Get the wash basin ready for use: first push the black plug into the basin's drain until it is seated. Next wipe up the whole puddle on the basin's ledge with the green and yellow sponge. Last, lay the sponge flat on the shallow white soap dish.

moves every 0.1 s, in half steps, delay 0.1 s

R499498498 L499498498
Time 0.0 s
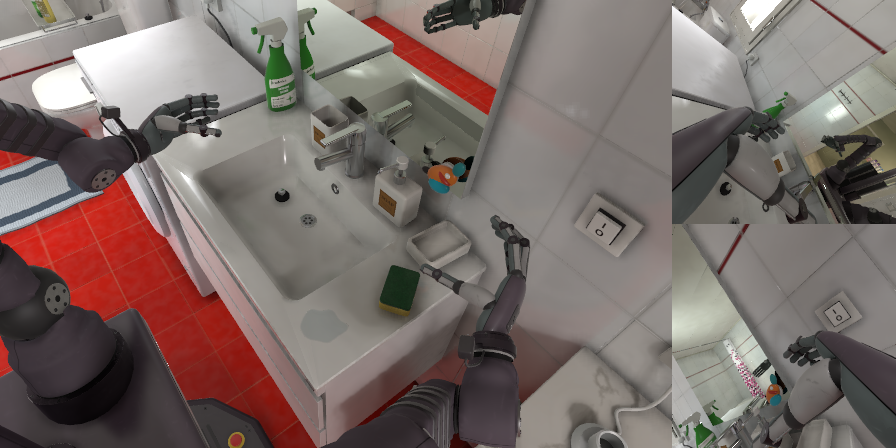C550 R550644356462510592584461539114t515476637i521609641m504609641r487610636l472611618e493590257 L438641436597505524525487404114t515524637i521391641m504391641r487390636l472389618e360570346

Lm500502500
Li498500500m500520499r500512501l500503502
Li496500500m500553482r501549491l498528508
Li495500500m502566459r502571464l501567494
Li496500500m503550444r504560438l505576460
Lr503529450l507547439
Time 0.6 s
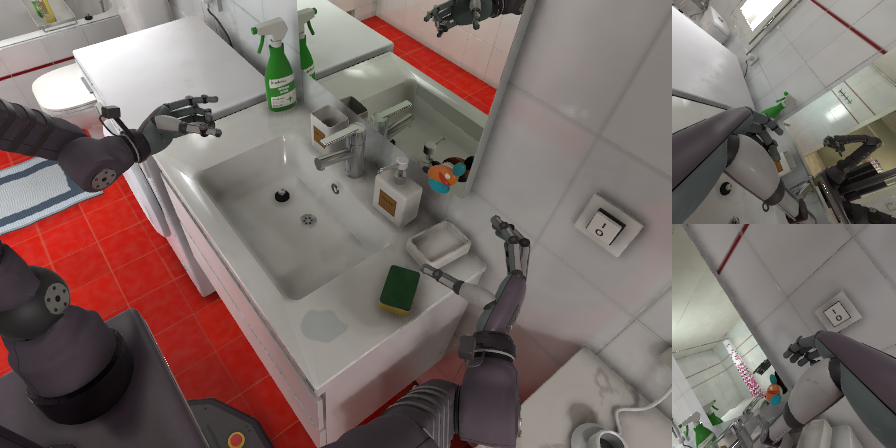C550 R550644356462510592584461539114t515476637i521609641m504609641r487610636l472611618e493590257 L438640436597506524525487404088t515525637i517391641m505453612r489453614l471440622e360570346

Lr501506471l504513453
Lm500501494r500500491l502498483
Lt500499500i500501500r500500495l501498494
L500512503499502506500t500489502i500512500
L503534508499504516500t500487502i500512500
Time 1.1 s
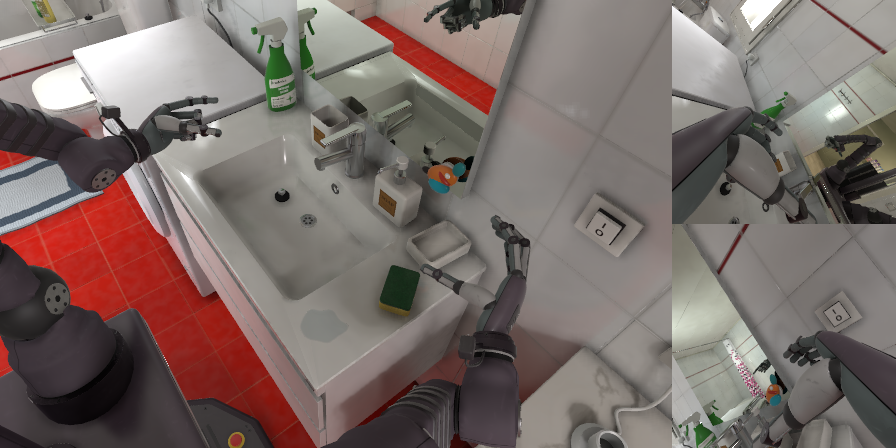C550 R550644356462510592584461539114t515476637i521609641m504609641r487610636l472611618e493590257 L438641436597506524525487404081t515525637i515391641m507465580r491468571l478469564e360570346

L507558515498506527500t500485502i500512500
L510578520500508536500i500512500
L510588523499510541500i500512500
L513594523499510544500i500512500
L513594523499510544500t500496498i500512500
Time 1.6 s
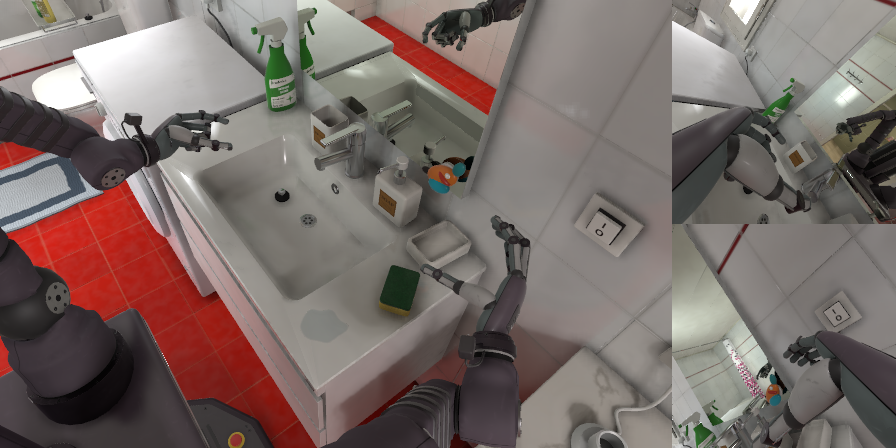C550 R550644356462510592584461539114t515476637i521609641m504609641r487610636l472611618e493590257 L440656440594527519522492403053t515507641i515413641m507465580r491468570l478468563e361571356

L514594522499510544500t500491499i500512500
L513588520498510542500t500489500i500512500
L512576519498508542500t500489500i500506500
L514564517498508542500t500490500i500505500
L512554516499510544500t500492500i500504500
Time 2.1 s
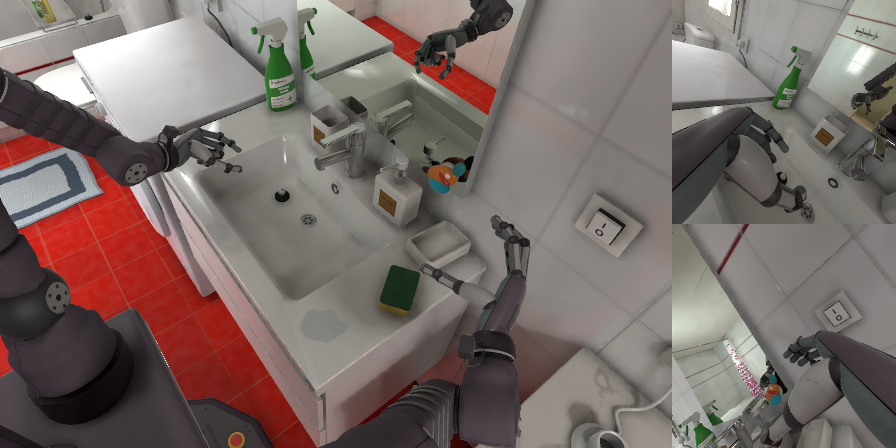C550 R550644356462510592584461539114t515476637i521609641m504609641r487610636l472611618e493590257 L442677444582556512517497401033t515494640i515429641m507465580r491468570l478468563e362576371

L512550516499510541500t500493500
L512548516498508537500t499500500i500501500
L515560519498506527500t500496499i500510497m500500498r500500498l500500499
L516574528499504516500t500499500i499500500m500499500r500500499l499500500
L519588538t500499500i500499500
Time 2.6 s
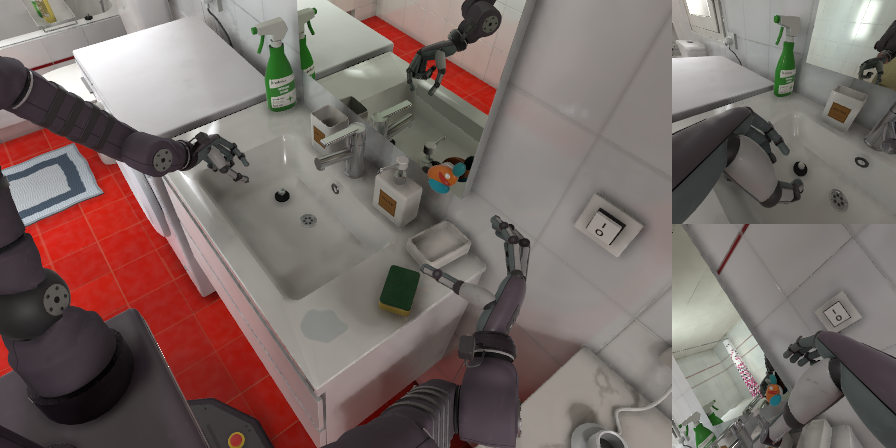C550 R550644356462510592584461539114t515476637i521609641m504609641r487610636l472611618e493590257 L445690448565576507511499401020t515486639i515437639m507465579r491468569l478468562e364580380

L523594546t500498500m500500501r500500501l500500501
L524584544
L522566538i500499500
L516542528
hold
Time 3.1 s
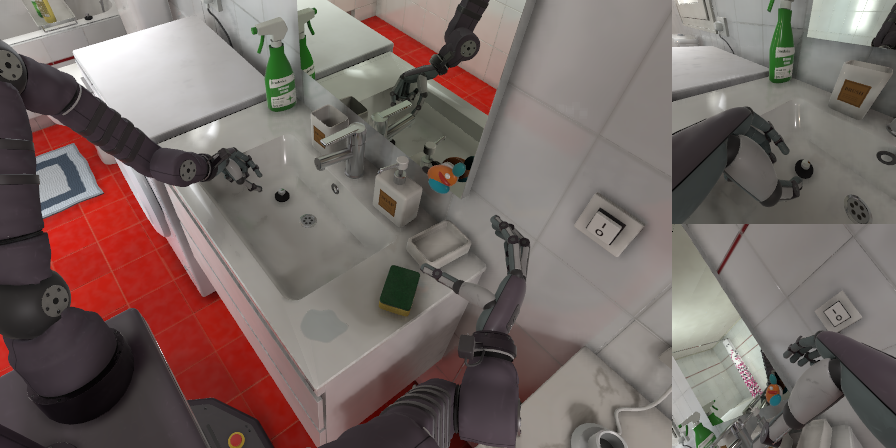C550 R550644356462510592584461539114t515476637i521609641m504609641r487610636l472611618e493590257 L450708457564577506510500401020t515484639i515433640m507465580r491468570l478468563e369592399

hold
hold
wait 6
L496496498
hold
hold
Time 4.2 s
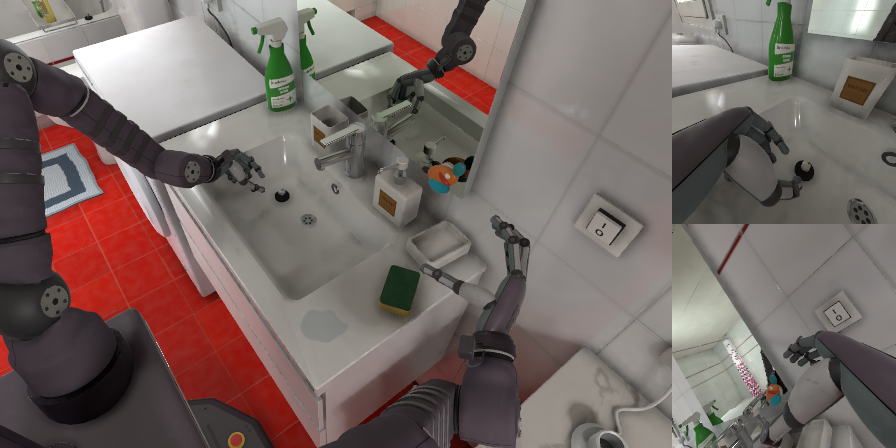C550 R550644356462510592584461539114t515476637i521609641m504609641r487610636l472611618e493590257 L451709458564577507510500401020t515484639i515432640m507465580r491468570l478468563e371595401

hold
L503500500t500499500
L512512506t500497500i500502500l500500499e526508510
L524528512t500493500i500506499m500500497r500499497l500500497e544518521
L535542519t500498500i500501500m500499500r500499500l500500499e561528529
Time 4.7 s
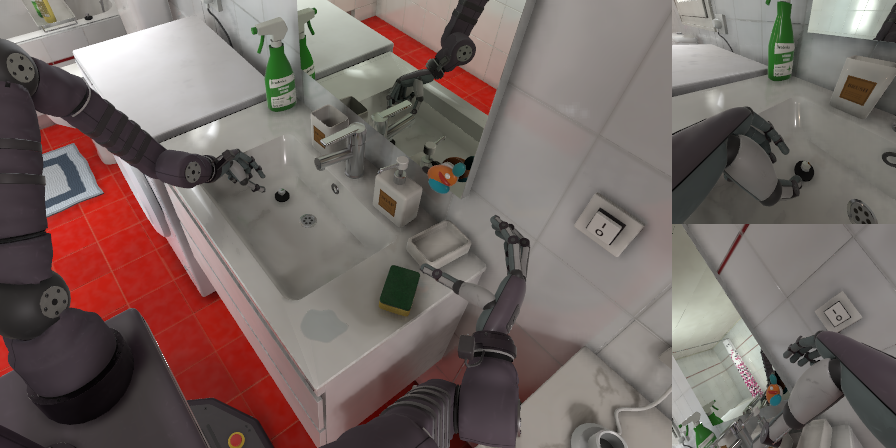C550 R550643356462510592584461539114t515476637i521609641m504609641r487610636l472611618e493590257 L451710459564576507510500401018t515482639i515433640m507465580r491468570l478468562e372595402

L542550521t500502500i500498500m500500501r500500501l500500501e567536531
L539548518i500497501e565534528
L533542513e559530520
L526536508e552526515
L524532504e549522510
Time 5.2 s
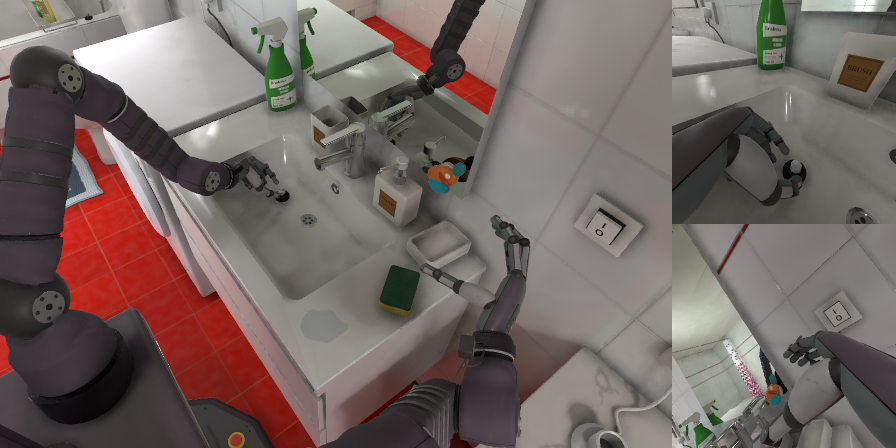C550 R550644356462510592584461539114t515476637i521609641m504609641r487610636l472611618e493590257 L459720463564576506510500401019t515483639i515433641m507465580r491468570l478468563e384601407

L516520501
hold
hold
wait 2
Lt500495500i500505500
hold
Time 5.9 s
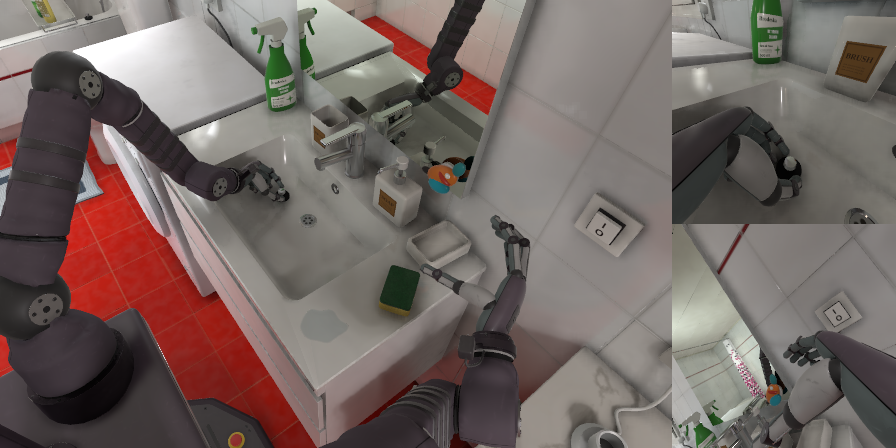C550 R550644356462510592584461539114t515476637i521609641m504609641r487610636l472611618e493590257 L462724463564576506510500401019t515483639i515433641m507465580r491468570l478468563e390604409

Lt500495500i500505500
Lt500496500i500505500
Lt500496500i500505500
Li500505500
Lt500496500i500506500
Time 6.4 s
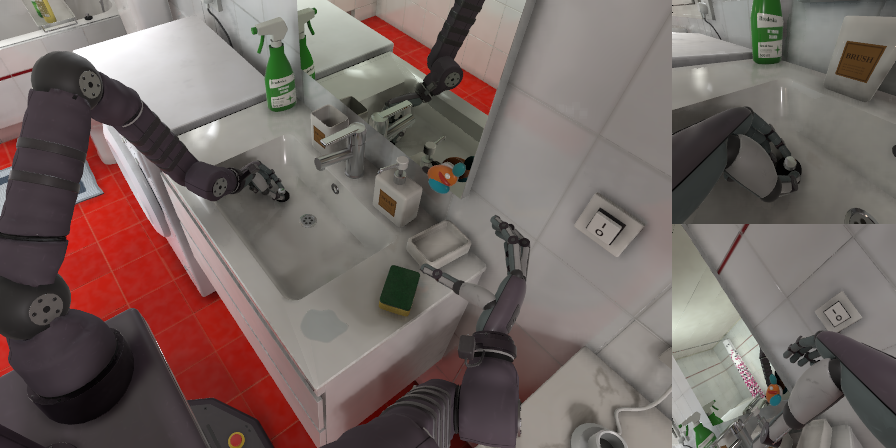C550 R550644356462510592584461539114t515476637i521609641m504609641r487610636l472611618e493590257 L462724463564576506510500401008t515476639i515441641m507465580r491468570l478468563e390604409

Lt500496500i500501499
Lt500496499i500506498m500500499r500500499l500500499
Lt500490497i501511495m500500496r500500496l500500497
Lt501486496i502517493
Li502515494m500500496r500500496l500500497
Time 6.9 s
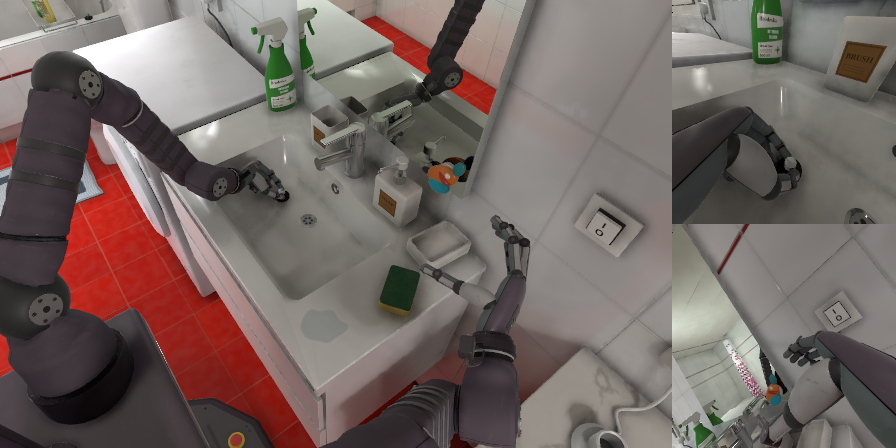C550 R550644356462510592584461539114t515476637i521609641m504609641r487610636l472611618e493590257 L462724463564576507510500401005t515474639i515444641m507465579r491468569l478468562e390604409

L500490497t501485496i502515494m500500496r500499496l500499497
L505474494m500500496l500499497e509480483
L513460485m500500496r500499497l500499497e524466469
L525456473m500500496r500499497l500499497e546458454
L535464460e571460445
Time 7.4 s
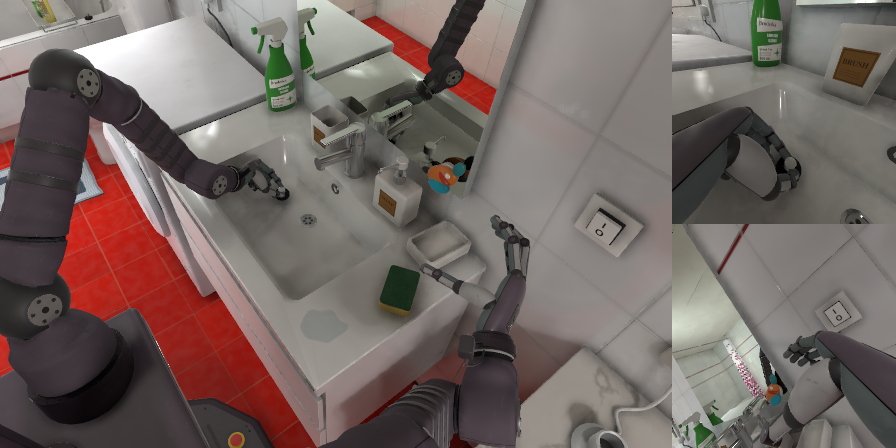C550 R550644356462510592584461539114t515476637i521609641m504609641r487610636l472611618e493590257 L463721462564576507510500401004t515474639i515445640m507465572r491467563l478467557e392601406

L546478449m500499496r500499497l500499497e600466433
L549488446e612476428
L546494452r500499497l499499498e601486431
L531494465m500498498r500498498l499499499e574492448
hold
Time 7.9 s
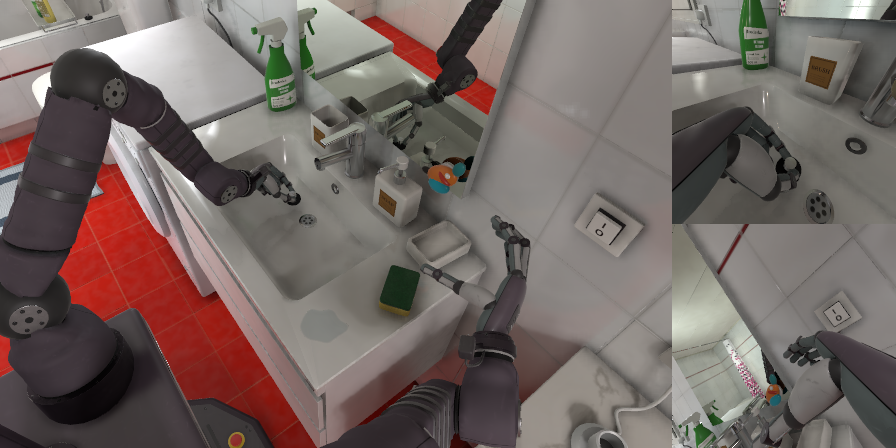C550 R550644356462510592584461539114t515476637i521609641m504609641r487610636l472611618e493590257 L472716453564576506510500401004t515474639i515445640m507464567r491465559l478466553e410595393

hold
hold
hold
hold
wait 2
L512504483e537504476
